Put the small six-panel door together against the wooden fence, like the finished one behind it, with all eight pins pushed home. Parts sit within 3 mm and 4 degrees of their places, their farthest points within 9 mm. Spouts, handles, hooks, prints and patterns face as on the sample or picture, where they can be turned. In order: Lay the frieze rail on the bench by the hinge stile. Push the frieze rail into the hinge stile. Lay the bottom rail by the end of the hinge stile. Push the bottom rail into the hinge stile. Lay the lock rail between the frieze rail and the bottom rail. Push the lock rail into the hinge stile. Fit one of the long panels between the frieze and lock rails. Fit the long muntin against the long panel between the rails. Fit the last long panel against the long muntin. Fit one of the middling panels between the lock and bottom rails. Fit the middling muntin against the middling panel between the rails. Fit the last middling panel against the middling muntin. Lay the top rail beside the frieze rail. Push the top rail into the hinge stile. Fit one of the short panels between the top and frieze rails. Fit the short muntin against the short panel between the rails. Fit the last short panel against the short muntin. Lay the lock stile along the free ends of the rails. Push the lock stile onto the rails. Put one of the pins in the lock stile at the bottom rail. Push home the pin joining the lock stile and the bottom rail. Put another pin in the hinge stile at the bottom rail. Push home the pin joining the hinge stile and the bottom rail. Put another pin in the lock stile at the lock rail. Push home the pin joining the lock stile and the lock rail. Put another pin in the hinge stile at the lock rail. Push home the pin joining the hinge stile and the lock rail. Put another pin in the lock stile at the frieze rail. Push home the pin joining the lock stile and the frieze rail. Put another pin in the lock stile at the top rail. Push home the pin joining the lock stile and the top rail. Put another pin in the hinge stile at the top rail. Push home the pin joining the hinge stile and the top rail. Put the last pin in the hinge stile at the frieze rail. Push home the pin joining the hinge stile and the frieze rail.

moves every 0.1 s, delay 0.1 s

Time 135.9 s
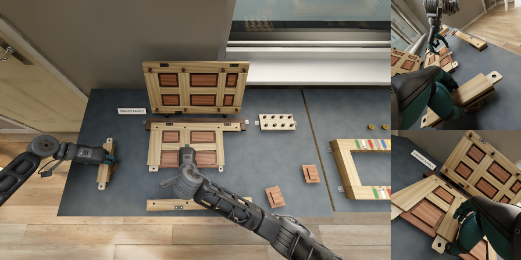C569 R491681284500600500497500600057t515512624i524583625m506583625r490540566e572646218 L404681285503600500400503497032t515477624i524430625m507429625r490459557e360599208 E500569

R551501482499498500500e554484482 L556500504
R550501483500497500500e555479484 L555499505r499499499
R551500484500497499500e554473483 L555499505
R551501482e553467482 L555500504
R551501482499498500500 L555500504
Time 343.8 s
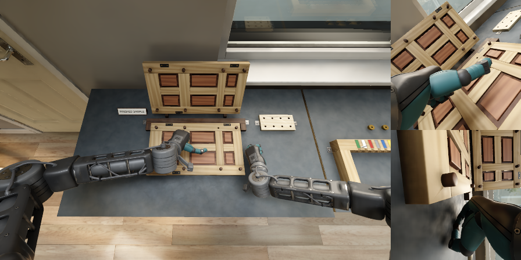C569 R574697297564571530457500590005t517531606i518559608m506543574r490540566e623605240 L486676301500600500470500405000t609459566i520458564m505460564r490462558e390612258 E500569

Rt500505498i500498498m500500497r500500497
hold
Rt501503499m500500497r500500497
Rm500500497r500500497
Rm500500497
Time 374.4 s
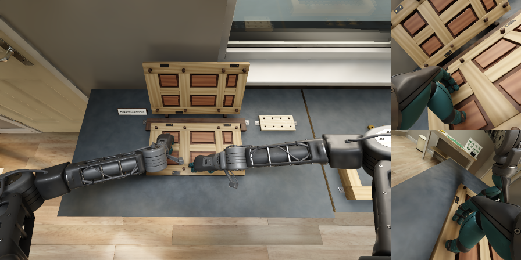C568 R505687277499600500400499509046t516516624i524577625m507577625r490540566e605589270 L469687300499599489499489401052t515486624i523421625m506418626r490459566e384613252 E500569

Lm501499502
Lm501500502
Rt494500500 L500508493
Lm500501502
Rm500499500 L500508492
L500508491
Lm500502501
L500509491m500504500
hold
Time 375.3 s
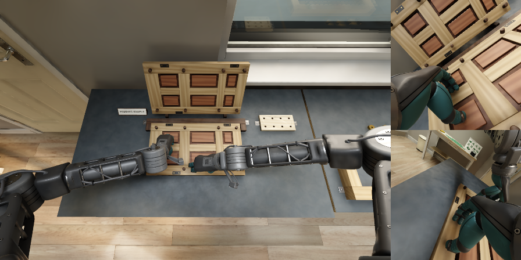C568 R505687277499600500400499509046t515516624i524577625m506577625r490540566e605589270 L469686299499599489499489401052t515486624i523421625m506417626r490459566e384613251 E500569

Lm500506500
Rt493500500
Lm501508501
L500507491
L500507490m501509500
Rt493501499 L501506489m500510500
L501506489m500511499
Lm500512499
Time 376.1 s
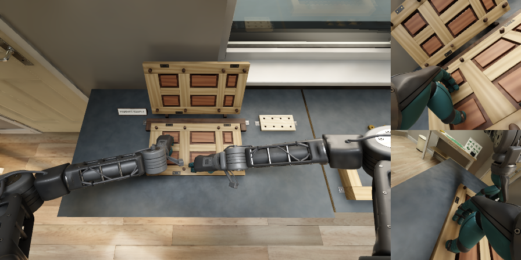C568 R505687277499600500400499509046t515516624i524577625m506577625r490540566e605589270 L469686298499599489499489401053t515486624i523421625m507416626r490459566e384613251 E500569

hold
R502506500500499501500t494501500m501501500 Lm500498500
Lm500494500
L500505496498500500500i501502501m500494500
hold
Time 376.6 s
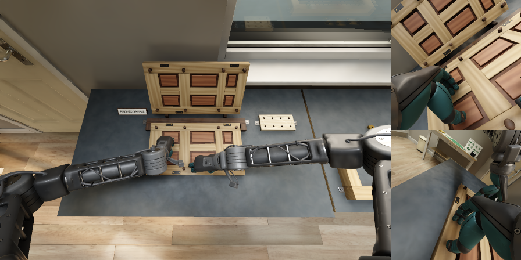C569 R505687277498600500400498508046t514516624i524577625m506577625r490540566e605589270 L469687297500599488499488401049t515486624i523419625m507424625r490459566e384613251 E500569

L500502498i501503501e501497504
L500499500
R501503500 L500491501
R500498501 L500483500
R500491502t496500501m500500501 L500479501i500499499
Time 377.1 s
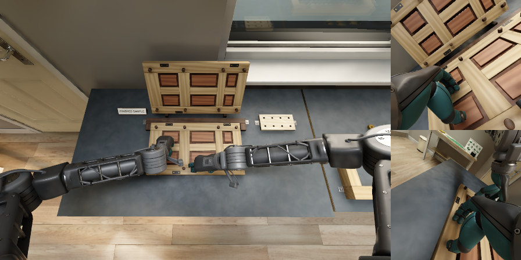C569 R505687276499600500400499508045t513517624i524577625m507578625r490540566e605589270 L469685297500599487499487401049t515486624i524422626m507421625r490459566e383611252 E500569

R500483501t502499500 L500482501
R500480500t505499500m500499500 L500490500
R500482499t505499500
R500489499t503500500 L500500500
hold
